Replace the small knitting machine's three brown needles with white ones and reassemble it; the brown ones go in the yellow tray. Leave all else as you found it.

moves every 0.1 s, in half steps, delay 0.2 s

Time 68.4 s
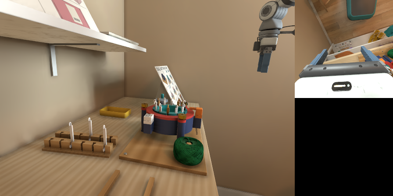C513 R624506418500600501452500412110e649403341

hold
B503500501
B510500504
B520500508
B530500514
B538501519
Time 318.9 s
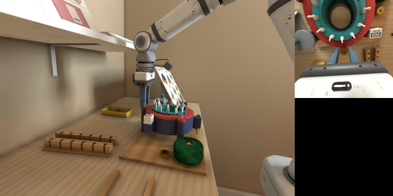C513 R500541396500600500483500401032e574445356

R500500500500376500500
R500500500499376502500
R500500500499374502500
R500500500500374500500
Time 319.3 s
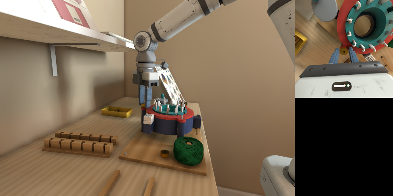C513 R500541396500600500566500425032e574445355

R500500500500374500500
R500500500500374500500
R502498501499382502500
R500498500500424500500
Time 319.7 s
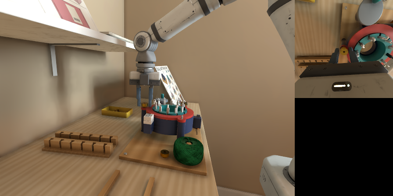C513 R500541396500600500600500505032e574445355

R500500500500470500500
hold
hold
R502498501500504500469
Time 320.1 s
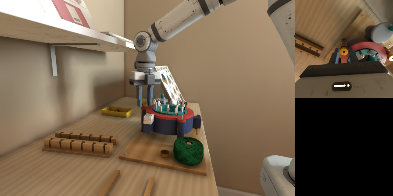C513 R500541396500600500587500549032e574445355

R500498500500514500500
R500500500502554501500
R500500500502598501500
R500500500500620500500
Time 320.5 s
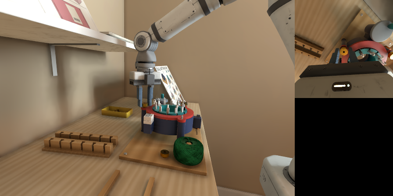C513 R500541396500600500591500541026e574445356

R500500500500624500500
R500500500500626500500
R500500500500626500500
R500500500500626500500
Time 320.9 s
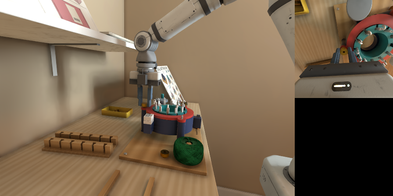C513 R500541396500600501592500460025e575445355

R500500500500626500500
R500500500500626500500
R498500499500626500500
R500500500500626500500
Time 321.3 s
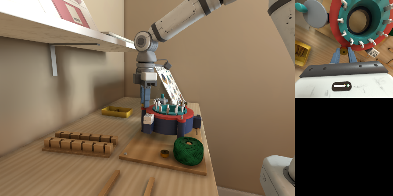C513 R500541396500600500526500403025e575445355

R500500500500626500500
R500500500500626500500
R499500502500626500500
R499500502500626500500
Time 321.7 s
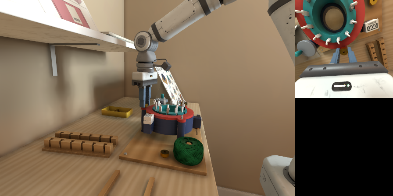C513 R500541396500600500440500420025e575445355

R499500502500626500500
R499500502500626500500
R499500502500626500500
R499500502500624500500
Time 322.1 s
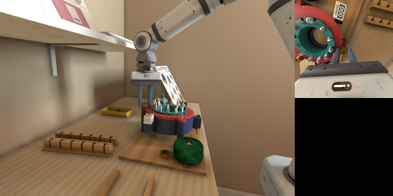C513 R500541396500600500400500497025e574445355

R499500502500624500500
R500500500500626500500
R500500500500626500500
R500500500498626499500
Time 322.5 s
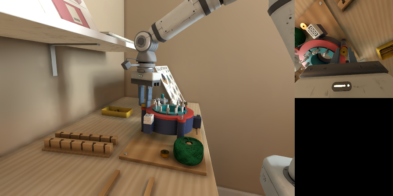C513 R500541396499600500434499576025e574445355

R500500500498618499510
R500500500500574500506
R500500500500516500500
R500500500498450499500
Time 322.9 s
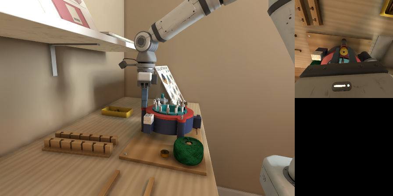C513 R500541396499600500513500599025e574445355

R502500501498404499500
R502500501500380500500
R500500500500374500500
R500500500500374500500
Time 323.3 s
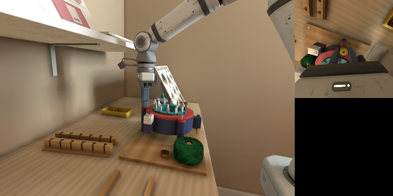C513 R500542396500600500472500596031e574445356

R500500500500374500500
R501498498499374502500
R501498498499374502500
R500500500500376500500
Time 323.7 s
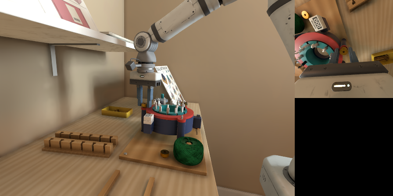C513 R500542396500600500407500538031e574445356

R500500500500376500500
R500500500500374500500
R502500501500374500500
R500500500500374500500
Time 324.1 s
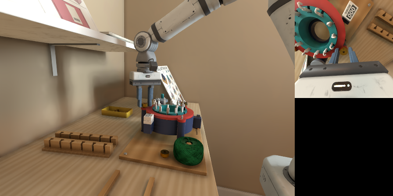C513 R500542396500600500412500452031e574445355

R500500500500374500500
R500500500500374500500
R500500500500374500500
R500500500500374500500
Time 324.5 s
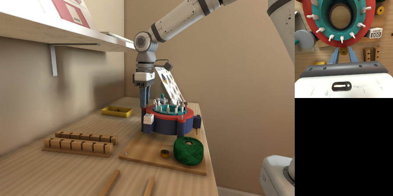C513 R500542396500600500483500401031e574445356

R500500500500376500500
R500498500500376500500
R500498500500374500500
R500500500499374502500
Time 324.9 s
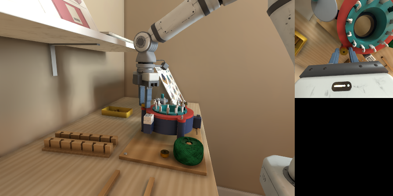C513 R500542396500600500566500425031e574445356

R500500500499374502500
R502500501500374500500
R500500500500382500500
R500500500500424500500
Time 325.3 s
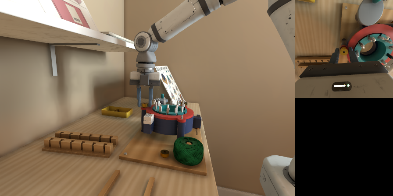C513 R500542396500600500600500505031e574445356

hold
hold
R500498500500500500500
hold
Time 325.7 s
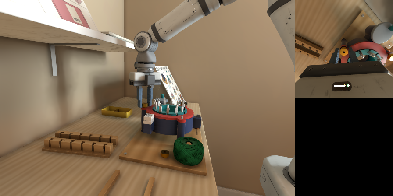C513 R500542396500600500588500548031e574445356

R500500500500500500469
R500500500500504500500
R500500500500514500500
R500500500500554500500
R501500498500596500500
R501500498500620500500
